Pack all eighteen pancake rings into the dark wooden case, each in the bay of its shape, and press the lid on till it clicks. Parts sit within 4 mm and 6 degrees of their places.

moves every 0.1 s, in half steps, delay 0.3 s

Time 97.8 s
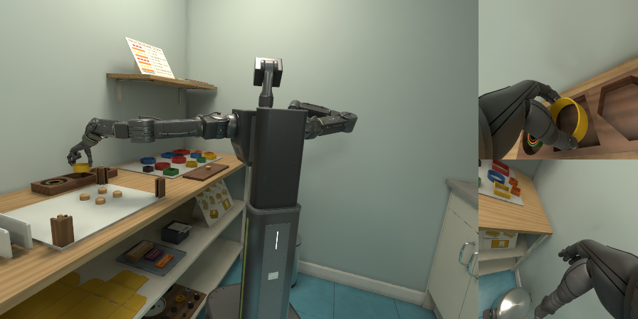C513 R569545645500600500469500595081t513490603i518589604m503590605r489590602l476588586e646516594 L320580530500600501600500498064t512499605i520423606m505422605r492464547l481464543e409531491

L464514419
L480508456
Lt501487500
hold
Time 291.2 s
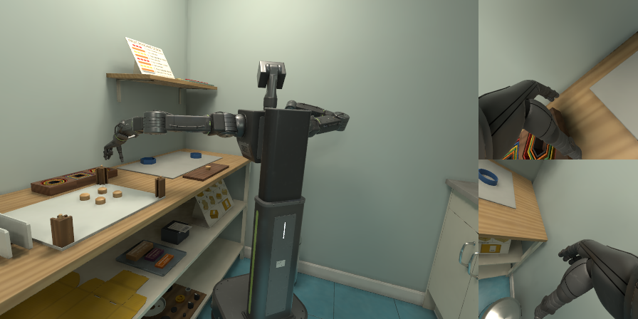C513 R568545668500600500461500592081t513490603i518589604m503590605r489590602l476588586e648517624 L342582586499600503594502467080t512511603i519413605m505411605r491466555l482467550e413527519

L564506642500496500500
L565508644500496500500
L564512642497496499500
L563514639497494499500
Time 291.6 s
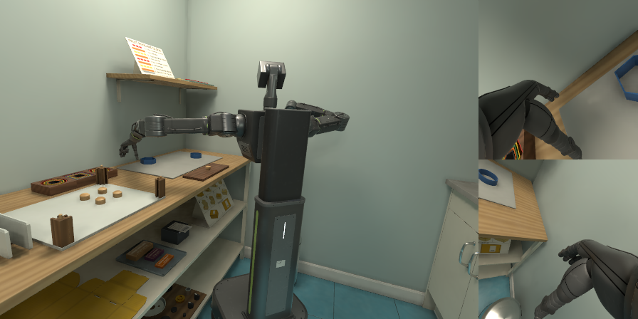C513 R568545668500600500461500592081t513490603i518589604m503590605r489590602l476588586e648517624 L352583610499600502595502469080t512511603i519413605m505411605r491466555l482467550e410531534

L552514613498496501500
L539514579
L522510540
hold
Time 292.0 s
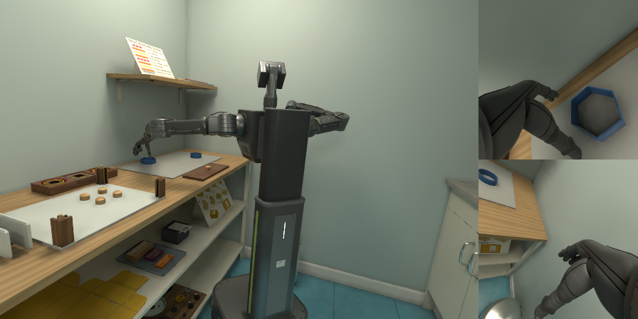C513 R568545669500600500461500592081t513490603i518589604m503590605r489590602l476588586e648517624 L363586635499600500596501472080t512511603i519413605m505411605r491466555l482467550e410535554

L504500503
hold
hold
hold
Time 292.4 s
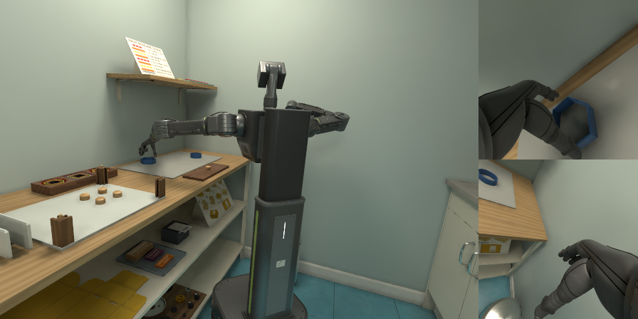C513 R568545668500600500461500592081t513490603i518589604m503590605r489590602l476588586e648517624 L365587638499600501596501472080t512511603i519413605m505411605r491466555l482467550e411536559

hold
hold
L500500496
L498500496
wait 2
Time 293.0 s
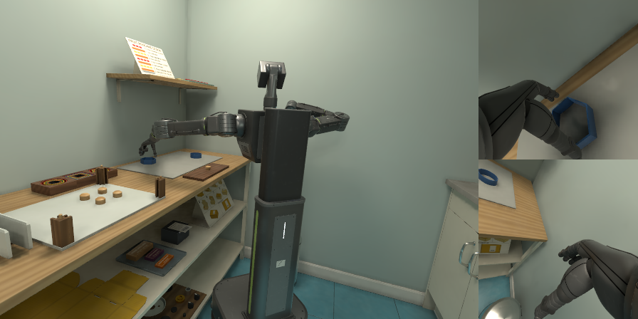C513 R568545668500600500461500592081t513490603i518589604m503590605r489590602l476588586e648517624 L365587638499600501596501472080t512511603i519413605m505411605r491466555l482467550e411536559

hold
L502510499
L500520500
L500526500
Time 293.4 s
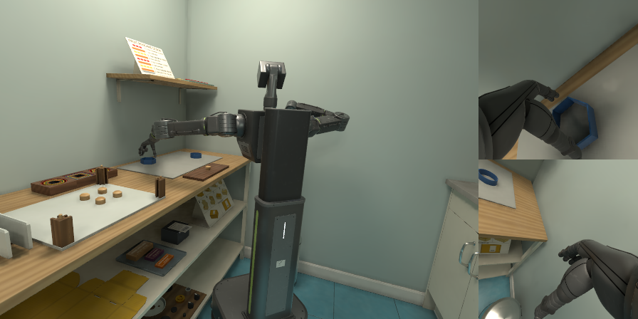C513 R568545669500600500461500592081t513490603i518589604m503590605r489590602l476588586e648517624 L364587638499600501596501472080t512511603i519413605m505411605r491466555l482467550e411536559

L500524500
L502516499
hold
hold
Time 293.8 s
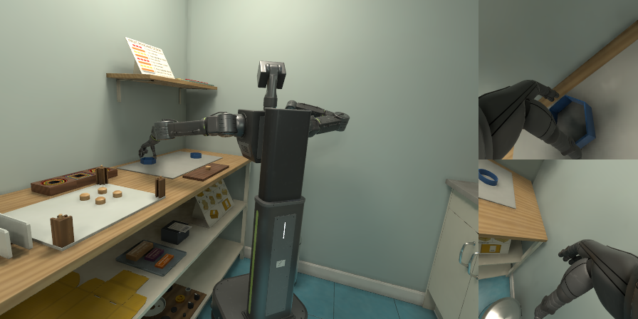C513 R568545669500600500461500592081t513490603i518589604m503590605r489590602l476588586e648517624 L364591639499600500596501472080t512511603i519413605m505411605r491466555l482467550e412538560

hold
Lt500497501i501503501m500502500
Lt500495502i501505501m500505500
Li500504500
Lt500496501i500500499m500504500
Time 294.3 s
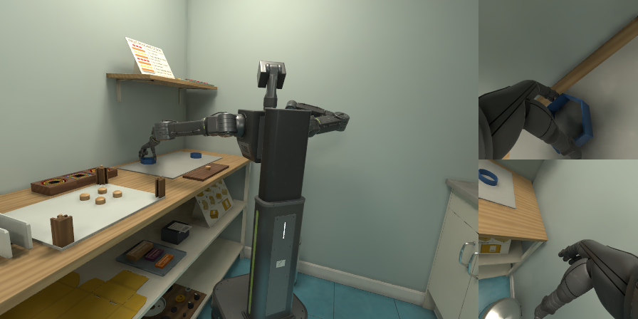C513 R568545668500600500461500592081t513490603i518589604m503590605r489590602l476588586e648517624 L364592639499600501596501472080t512510603i519413605m505411605r491466555l482467550e412538560

Lt500499500i500496499m500504500
Lm500505500
hold
Lt500494502i499500500m500501500
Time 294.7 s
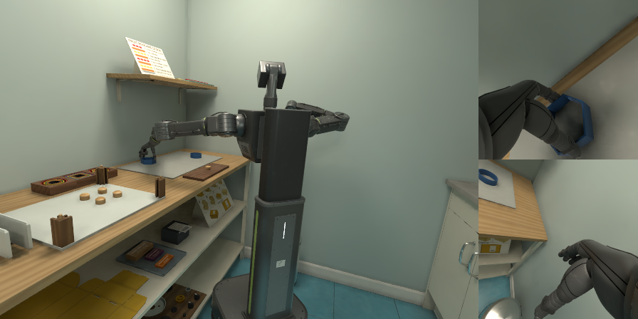C513 R568545668500600500461500592081t513490603i518589604m503590605r489590602l476588586e648517624 L364592639499600501596501472079t512508604i520416606m505416605r491466555l482467550e412538560

Lt500487503i500504501m500503500r500500499l500500499
Lt500482503i500506502m500505500r500500497l500500498
L501496497i500506501m500508500
L501486497t500486502m500509500l501500498
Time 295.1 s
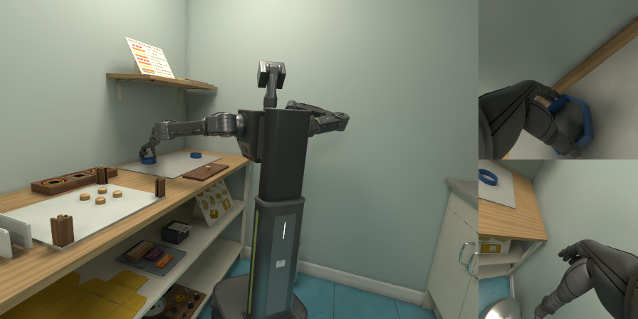C513 R568545668500600500461500592081t513490603i518589604m503590605r489590602l476588586e648517624 L364592639499600501596501472078t512507604i520414606m505417605r491466555l482467550e412538560

L501470497m500510500r500500498l501500498
L502452499r500500498
L500440496r500500498l500500498
L495444480
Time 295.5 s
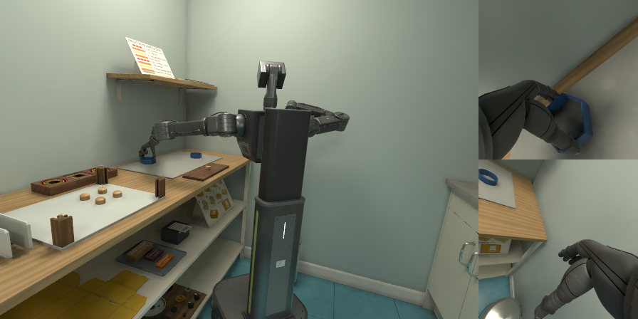C513 R568545669500600500461500592081t513490603i518589604m503590605r489590602l476588586e648517624 L364589638499600501596501472076t513504605i520415605m505416605r492466552l483467547e412538559

L484456459t499487502r500500498l500500498e490476467
L468470422500502500500
L453476392500504500500
L443482368500506500500r500499498l500499499
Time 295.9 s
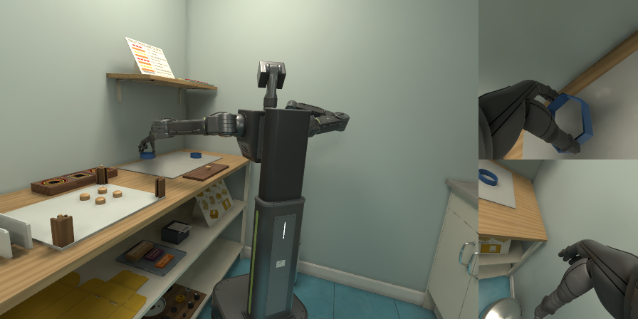C513 R568545669500600500461500592081t513490603i518589604m503590605r489590602l476588586e648517624 L363582636499600501596502472076t513505605i520416605m505416605r492467550l482467545e411535556

L441486360499506498500
L440490358499506498500
L440492358499506498500
L440496358500506500500
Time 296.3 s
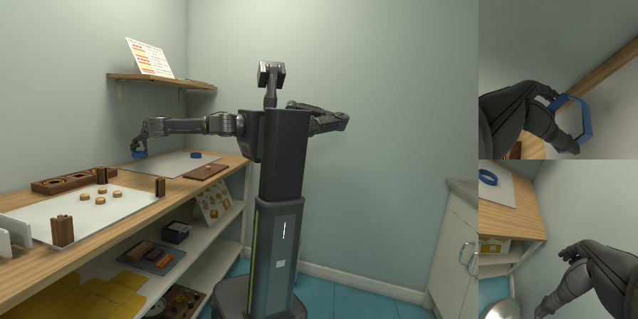C513 R568545668500600500461500592081t513490603i518589604m503590605r489590602l476588586e648517624 L354578614499600501595501469076t512505605i520416606m505417605r492466548l482466544e409531540

L440500358500506500500t500487502r500499499l500499499
L440504358500506500500
L440508358
L440512358500504500500
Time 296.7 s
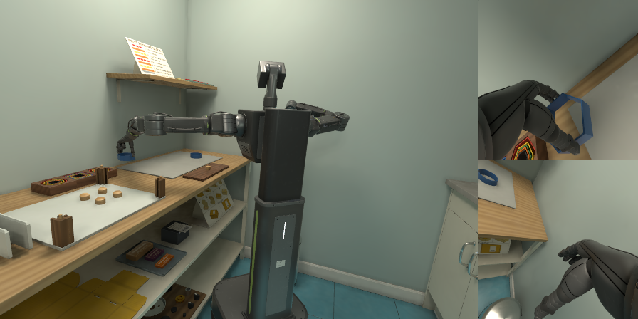C513 R568545668500600500461500592081t513490603i518589604m503590605r489590602l476588586e648517624 L345578594499600501594501466076t512505605i520416606m505417605r492466548l482466544e411528524

L443516363500504500500
L454518389501504502500
L469518419
L484512454499502503500
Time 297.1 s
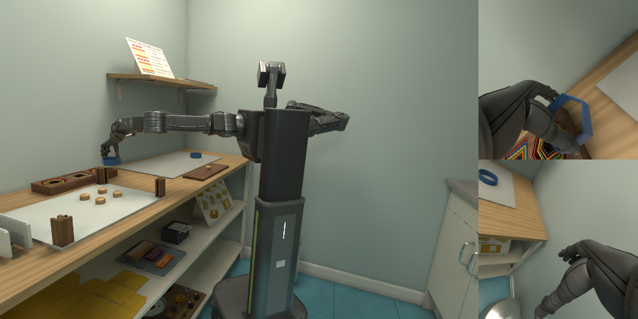C513 R568545668500600500461500592081t513490603i518589604m503590605r489590602l476588586e648517624 L335580571500600501593501463076t512505605i520416606m505417605r492465547l482465543e414525515

hold
hold
hold
hold
